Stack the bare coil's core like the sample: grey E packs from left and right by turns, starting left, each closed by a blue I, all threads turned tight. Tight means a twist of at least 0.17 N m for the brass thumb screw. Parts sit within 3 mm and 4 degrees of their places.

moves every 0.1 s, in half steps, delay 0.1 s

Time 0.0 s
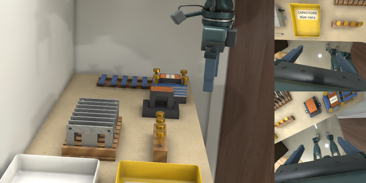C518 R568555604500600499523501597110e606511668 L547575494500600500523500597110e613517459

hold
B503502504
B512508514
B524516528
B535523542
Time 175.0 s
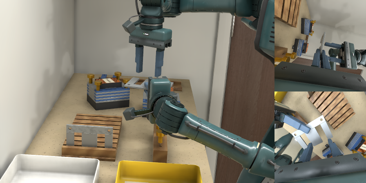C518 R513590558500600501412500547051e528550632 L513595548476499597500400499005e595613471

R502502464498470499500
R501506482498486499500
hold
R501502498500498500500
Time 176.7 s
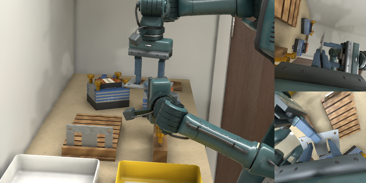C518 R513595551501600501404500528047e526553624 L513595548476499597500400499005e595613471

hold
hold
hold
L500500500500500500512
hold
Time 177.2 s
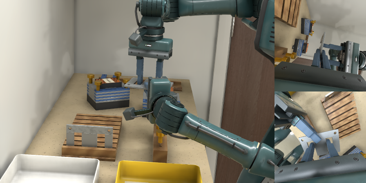C518 R513595551501600501404501528040e526553624 L513595548476499597500400499005e595613471

hold
hold
R501498503 L502502497
R503498506 L504502489
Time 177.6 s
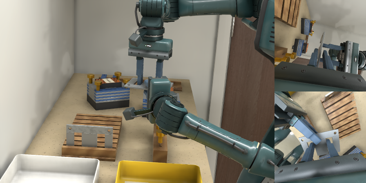C518 R513596551501600501404501528040e526553624 L513595548476499597500400499017e595613471

R506500515500498500500e503492515 L505500475496500500500
R509502526 L502500460490500501500
R514510540500494500500 L490502453479498504500
R521522556500490500500 L476506457465496505500
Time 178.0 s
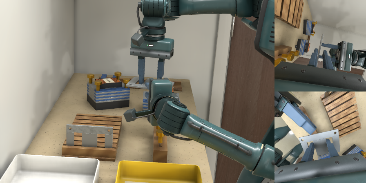C518 R515597557501600501403500526040e528553630 L513596540475507597501400507017e596611465

R525536569500484500500 L460508466449494508500
R529550579500480500500 L444508473437492510500
R531562575498478499500 L436510475430490511500
R529568567498480499500 L434516474428490510500
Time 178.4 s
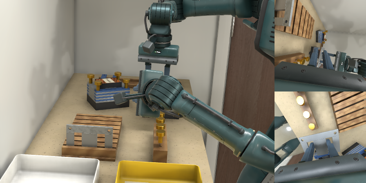C518 R521607572500600500401500512040e536557646 L502598534469545584506413549017e582599456

R523562552500484500500 L438524472430490511500
R516550537500488500500 L439530470430490511500
R509538521500492500500 L441534471427490511500
R504526509 L442534469429490512500
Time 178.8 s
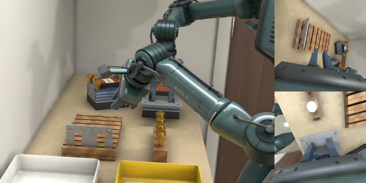C518 R525618580500600500400500503040e542561653 L490603529460575553507445583017e570590456

R501514503 L446532469432492510500
L453528473440492508500
L463520479452494507500
L476514486469496506500
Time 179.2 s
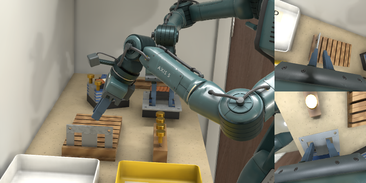C518 R525621581500600500400500503040e543562654 L478610523451587508503493600017e557580466

L488506493485498503500
L497502498495498502500
hold
hold
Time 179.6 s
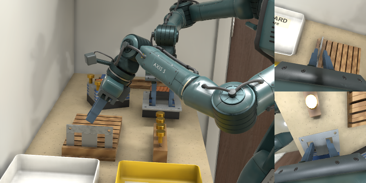C518 R525621581500600500400500503040e543562654 L477611522450587501502500600017e555579468

L500500500
hold
hold
R500496500
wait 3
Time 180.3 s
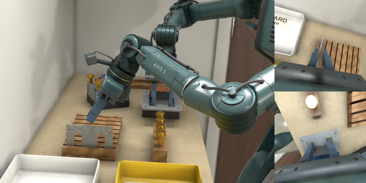C518 R525621581500600500400500503040e543562654 L477611522450587501502500600017e555579468

R499500502
R501502507
R500504516
R502504522
R501504526
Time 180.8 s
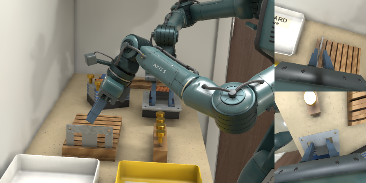C518 R525622583500600500400500503040e544562655 L477611522450587501502500600017e555579468

R501502526
R501500526501500498500
R501500526
R501500531
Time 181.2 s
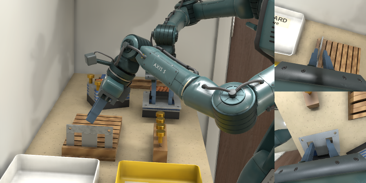C518 R525622589501600500400501502040e547561660 L477611522450587501502500600017e555579468

R500498532
R501498531
R501500523
R500500516
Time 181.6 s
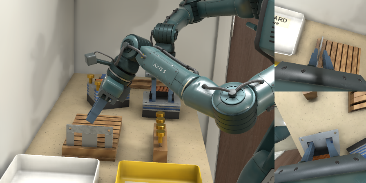C518 R525623595501600500400501502040e552559664 L477611522450587501502500600017e555579468

R501500510
R500500504
hold
hold
hold
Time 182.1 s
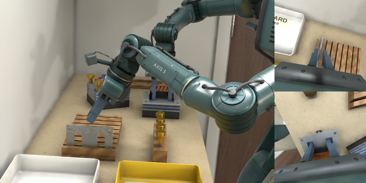C518 R525623597501600500400501502040e554558666 L477611522450587501502500600017e555579468

hold
R500502500
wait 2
R502502501498500499510
R502502501499500497508
R500500500501500498500
hold
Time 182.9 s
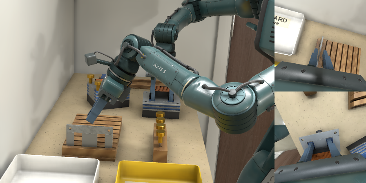C518 R525623597501600500400501503048e554558666 L477611522450587501502500600017e555579468

R500498500
R500494500
R499488497
R500482488
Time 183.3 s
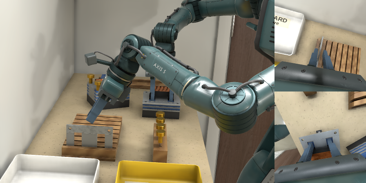C518 R525622597501600500400501503048e554558666 L477611522450587501502500600017e555579468

R500484472
R497492452e463504468
R498502443
R500508447
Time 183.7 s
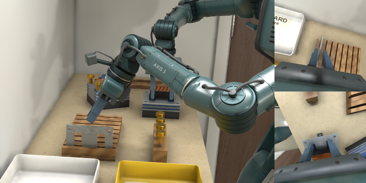C518 R525619591501600500400501502048e549559662 L477611522450587501502500600017e555579468

R500512463
R501516487
R500516504
R500508516
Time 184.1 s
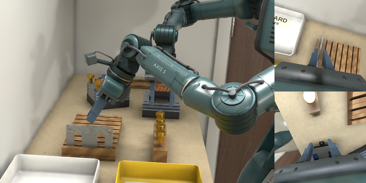C518 R525622584501600500400501503048e544561656 L477611522450587501502500600017e555579468

R501502523
R500500528
R499500530
R501500526
